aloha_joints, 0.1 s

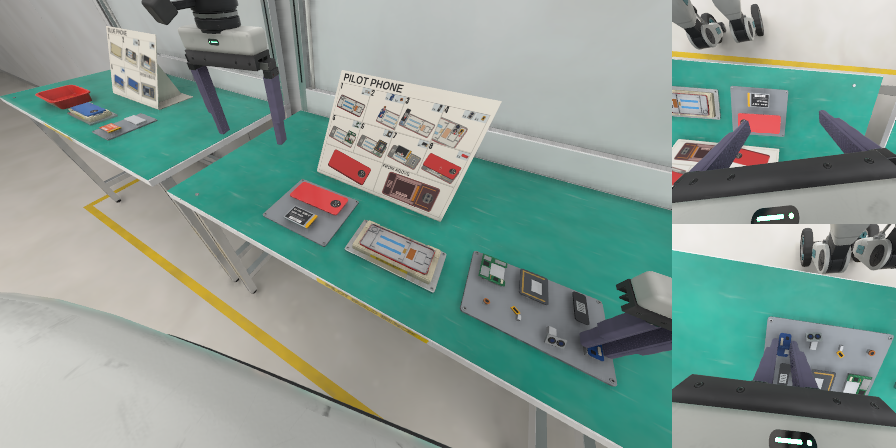R joints 104 79 -111 116 -91 82 -131, 379 -381 34, 0 0 -100, 22 98 0, 22. L joints -48 138 52 75 121 -92 23, 519 335 235, 0 0 -100, 0 100 0, 128. Torso joints 297. Base. Camera 144 24 463, 62 20 -76, 31 -95 0
[-0.832, 2.411, 0.903, 1.308, 2.108, -1.599, 0.404, 1.00, 1.810, 1.375, -1.933, 2.017, -1.583, 1.435, -2.286, 0.17, 0.297, 0.000, 0.000, 0.000]

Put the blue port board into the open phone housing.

[-0.832, 2.411, 0.903, 1.308, 2.108, -1.599, 0.404, 1.00, 1.833, 1.379, -1.908, 2.021, -1.559, 1.477, -2.288, 0.15, 0.297, 0.000, 0.000, 0.000]
